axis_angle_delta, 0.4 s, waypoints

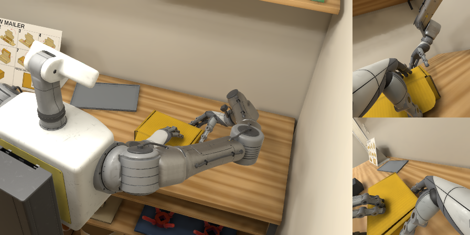R 672 -126 879, -61 44 -65, 71 68 -21, 104, tips 9 -10 133, 25 109 136, 6 113 136, -11 113 131. L 548 -89 870, 51 -19 -84, -86 -3 -52, 99, tips 9 6 133, 25 -109 135, 7 -109 135, -12 -109 131. Base. Camera -522 -645 2111, 66 34 -67, 50 -86 6

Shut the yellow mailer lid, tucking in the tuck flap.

right position: -0.1 0.1 0.0; rotation: -0.28 -0.05 -0.96 0.6; thumb: 0.0 0.0 0.1; index: 0.1 0.7 -0.3; middle: 0.0 0.0 0.0; ring: 0.0 -0.1 0.0
left position: -0.4 -0.1 -0.9; rotation: -0.04 -0.82 -0.57 1.7; gripper: 10.4; thumb: -0.1 0.6 -0.1; index: 0.0 -0.3 -0.1; middle: 0.0 -0.4 0.0; ring: 0.0 -0.4 0.0
base: 0.0 0.0 0.0
